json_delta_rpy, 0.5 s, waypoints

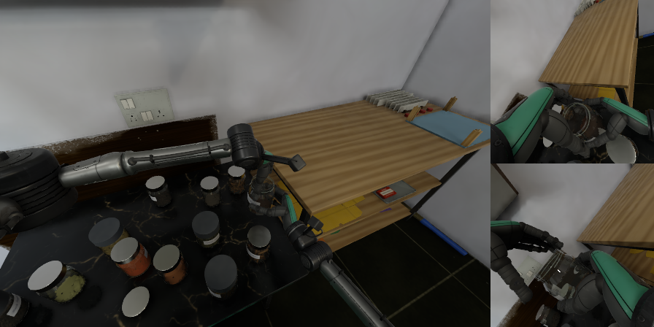R 509 -44 871, 42 91 -1, 91 -42 1, 71, tips 16 3 124, 21 89 125, 4 89 125, -12 90 122, -28 91 109. L 504 -51 939, 0 -1 -100, -93 38 0, 96, tips 15 11 123, 21 -104 124, 4 -104 125, -13 -104 122, -27 -101 104. Base. Head 0 36. Camera 129 0 1336, 76 0 -66, 0 -100 0

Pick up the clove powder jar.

{"right": {"position": {"x": -3.3, "y": -15.6, "z": 5.1}, "rotation": {"roll": 0.0, "pitch": -0.4, "yaw": 3.3}, "grip": 0.58, "thumb": {"thumb_x": 1.0, "thumb_y": 47.1, "thumb_z": -9.8}, "index": {"index_x": -0.2, "index_y": -26.4, "index_z": -2.0}, "middle": {"middle_x": 0.2, "middle_y": -13.0, "middle_z": -1.4}, "ring": {"ring_x": 0.6, "ring_y": -6.7, "ring_z": 0.0}, "little": {"little_x": 0.5, "little_y": -2.1, "little_z": 0.7}}, "left": {"position": {"x": -16.1, "y": 52.3, "z": 39.2}, "rotation": {"roll": -4.4, "pitch": -3.0, "yaw": 11.3}, "thumb": {"thumb_x": 0.1, "thumb_y": 0.0, "thumb_z": 0.2}, "index": {"index_x": -0.1, "index_y": -0.1, "index_z": 0.0}, "middle": {"middle_x": 0.1, "middle_y": -0.7, "middle_z": 0.3}, "ring": {"ring_x": -0.1, "ring_y": 0.0, "ring_z": 0.0}, "little": {"little_x": -0.2, "little_y": -1.7, "little_z": -0.5}}, "base": {"forward": 0.0, "left": -0.1, "turn_left": 0.0}}
